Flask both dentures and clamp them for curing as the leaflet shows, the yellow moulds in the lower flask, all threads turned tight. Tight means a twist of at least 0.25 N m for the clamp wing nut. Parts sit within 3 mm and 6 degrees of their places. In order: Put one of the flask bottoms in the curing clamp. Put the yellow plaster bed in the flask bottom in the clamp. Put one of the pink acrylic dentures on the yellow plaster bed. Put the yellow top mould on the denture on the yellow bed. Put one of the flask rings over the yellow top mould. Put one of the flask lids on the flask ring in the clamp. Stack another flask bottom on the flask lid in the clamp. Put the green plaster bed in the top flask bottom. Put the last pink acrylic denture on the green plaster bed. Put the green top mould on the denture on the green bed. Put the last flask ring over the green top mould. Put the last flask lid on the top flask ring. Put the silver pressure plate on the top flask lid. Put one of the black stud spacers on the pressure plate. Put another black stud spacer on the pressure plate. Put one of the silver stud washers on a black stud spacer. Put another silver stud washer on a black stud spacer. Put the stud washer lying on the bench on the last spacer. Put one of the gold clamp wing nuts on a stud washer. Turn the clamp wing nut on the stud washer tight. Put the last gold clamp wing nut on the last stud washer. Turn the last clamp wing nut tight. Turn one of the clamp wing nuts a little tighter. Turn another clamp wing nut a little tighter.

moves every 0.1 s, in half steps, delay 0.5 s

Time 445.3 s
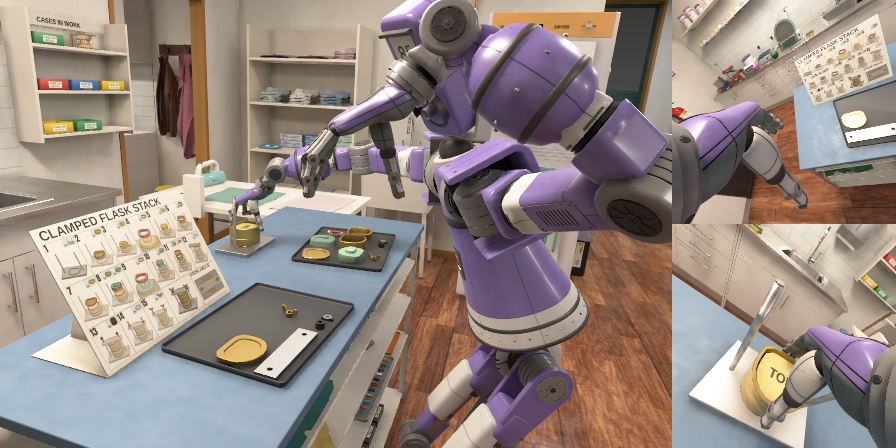C516 R429612632499600500406499533096t515491624i524603625m506603625r490540564e525548613 L510532407500600500600500500096t515512623i521394624m504394625r487393622e592523381

R570500424
R553502413
R533504403
R519506396499502497500
R508508396
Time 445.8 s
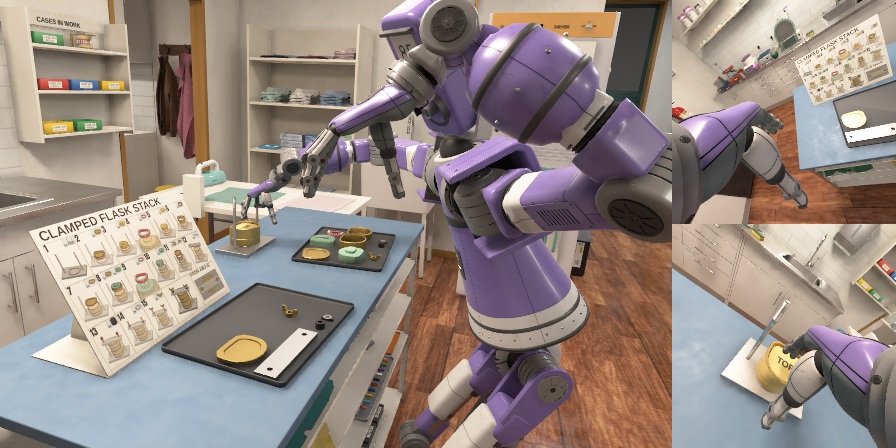C516 R446605620499600501406499533096t515491624i524603625m506603625r490540566e545544623 L510532407500600500600500500096t515512623i521394624m504394625r487393622e592523381

R502508396e449492482
R501508393
R502506396
R504508396500502500500
R502508396e429498457
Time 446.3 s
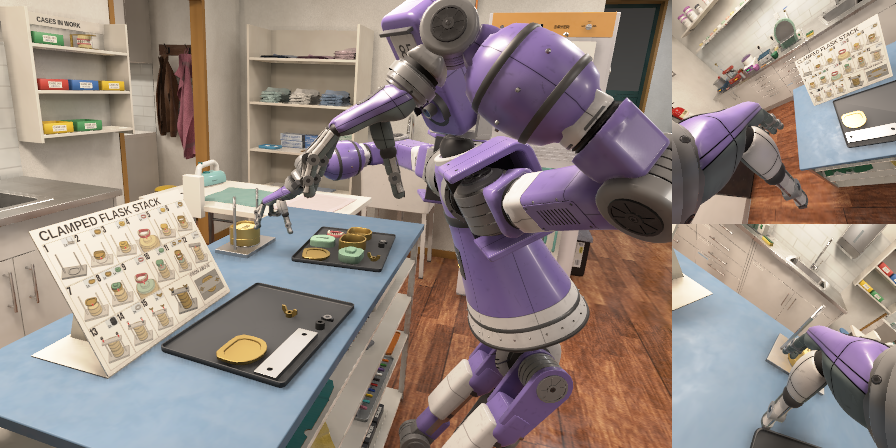C516 R457606595499600500406499534096t515491624i524603625m506603625r490540566e544545623 L510532407500600500600500500096t515512623i521394624m504394625r487393622e592523381

R501506397e426496448
R502506396
R502508394
R502508396498502499500e431506428
R502506396e434504421
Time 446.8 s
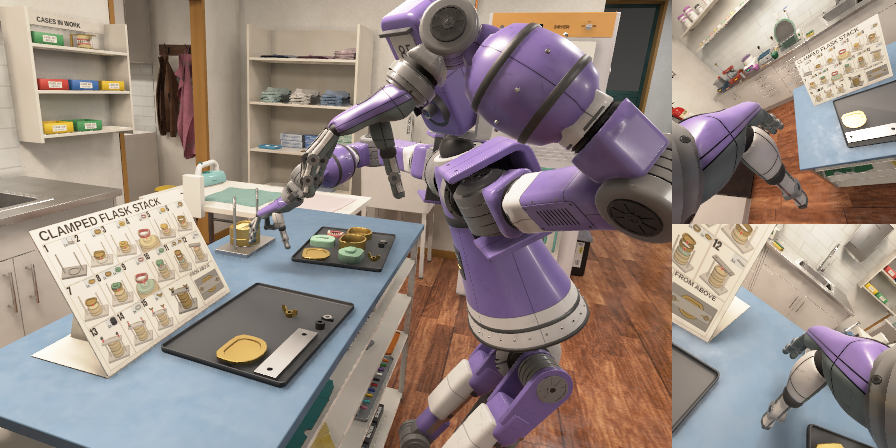C516 R457608565499600500406499535096t515491624i524603625m506603625r490540566e526544613 L510532407500600500600500500096t515512623i521394624m504394625r487393622e592523381

R502506396e441506415
R502506396500500500500e447510411
R502506394e452512407
R503508398500502500500e461514406
R503506398e468512404
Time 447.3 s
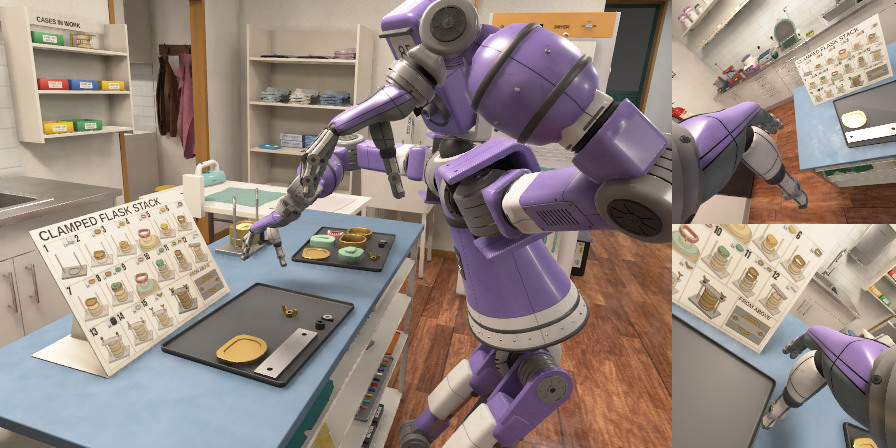C516 R458610536499600500407499536096t515491624i524603625m506603625r490540566e507545595 L510532407500600500600500500096t515512623i521394624m504394625r487393622e592523381

R502506396e474512400
R501508397500500500500e482512401
R502508394e489514395
R504506396500502500500e498512399
R503506398e507526400
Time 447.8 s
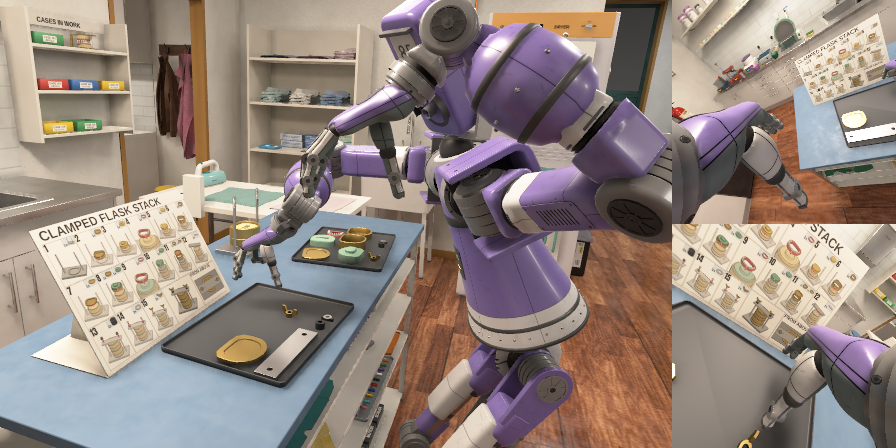C516 R459612508500600500407500537096t515491624i524603625m506603625r490540566e495548568 L510532407500600500600500500096t515512623i521394624m504394625r487393622e592523381

R502514406e515546411
R502528423e520554426
R499524452e516536453
R499512480
R500502496497500501500
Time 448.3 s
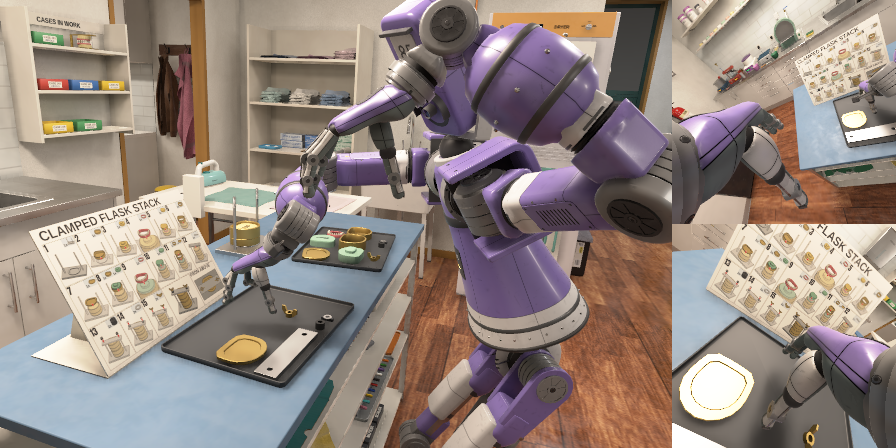C516 R460613479500600501408500538096t515491624i524603625m506603625r490540566e493553540 L510532407500600500600500500096t515512623i521394624m504394625r487393622e592523381

hold
hold
R499526504e506528500
R498548506500502500500e511544500
R496546505
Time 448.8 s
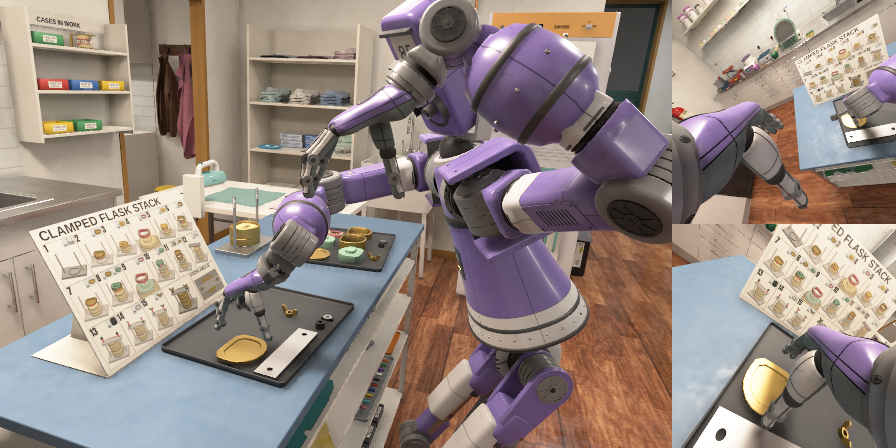C516 R460618464500600501408500538096t515491624i524603625m506603625r490540566e496561529 L510532407500600500600500500096t515512623i521394624m504394625r487393622e592523381

R497530501
R500516500
R499506502
R492502503
R487502506
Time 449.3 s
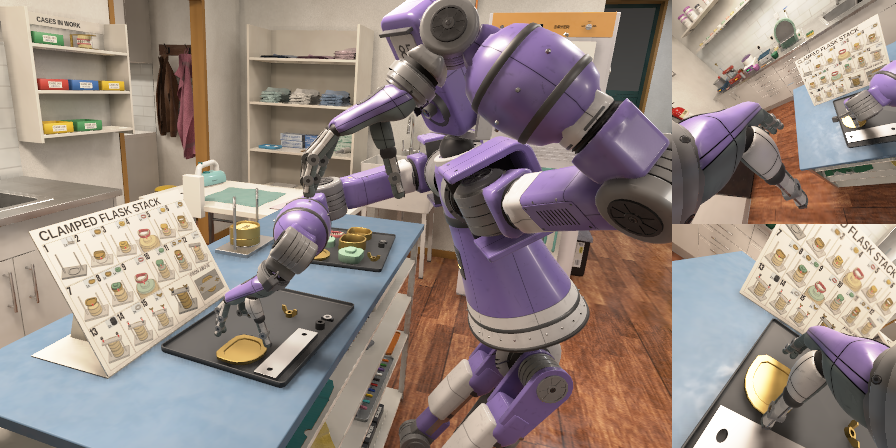C516 R460624465500600500408500539096t515491624i524603625m506603625r490540566e498567529 L510532407500600500600500500096t515512623i521394624m504394625r487393622e592523381

R484502507t501501500
R485504505e504510501
R492506503t501504501e506516500
R499508502t501506502e504516500
R507506498
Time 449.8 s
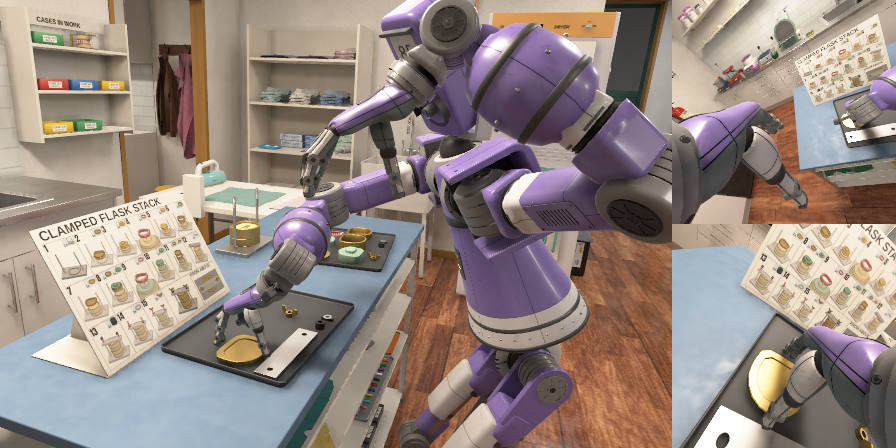C516 R458628465500600500408500539096t515490624i524603625m506603625r490540566e498568529 L510532407500600500600500500096t515512623i521394624m504394625r487393622e592523381

R513504494t500506502
R510502495
Rt499500500
Rt500498499
Rm500499500
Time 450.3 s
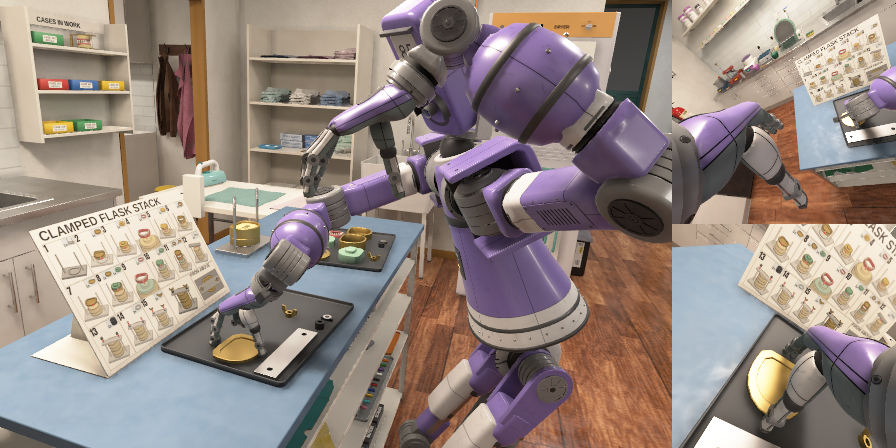C516 R457629466500600500408500539096t515489623i524603625m506603625r490540566e499571529 L510532407500600500600500500096t515512623i521394624m504394625r487393622e592523381

Rt500501500i500499500m500497500
Rt500506500i500497500m500495500
Ri500496500m500494500
Rt500505500i500495500m500494500
Rt499500500i500501500m500494500
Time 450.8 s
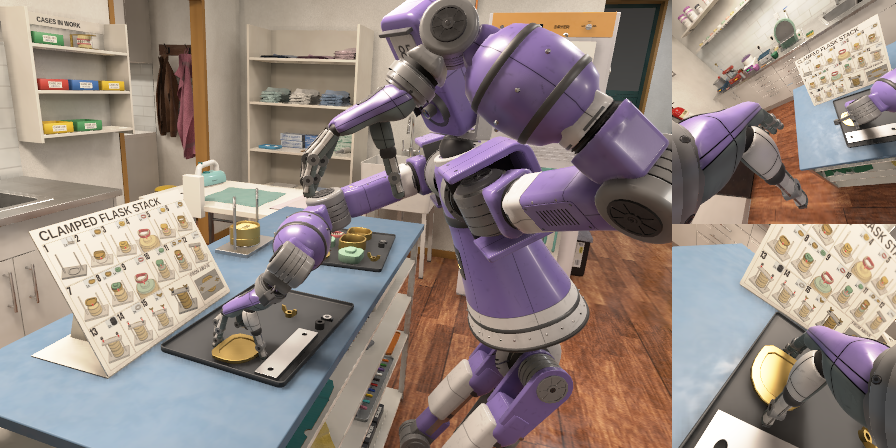C516 R458629466500600500408500539096t515492624i524603625m506604625r490540566e499571529 L510532407500600500600500500096t515512623i521394624m504394625r487393622e592523381

Rt500507501i500498501m500497501
Rt500521502i500491502m500492501r500501498
Rt501533499i499484502m500486500r500500497
Rt502535498i499483501m500482499
Rr500500497
